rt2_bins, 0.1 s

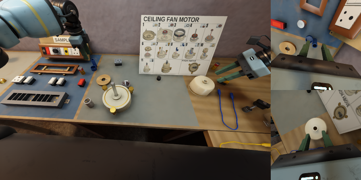R 521 -371 933, 12 49 -86, 97 -24 0, 40. L 669 328 914, 0 1 -100, 99 11 1, 40. Base. Camera 203 5 1243, 57 4 -82, 6 -100 0

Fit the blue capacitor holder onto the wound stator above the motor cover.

0 128 128 128 128 128 128 161 128 124 121 128 128 128 161 128 128 128
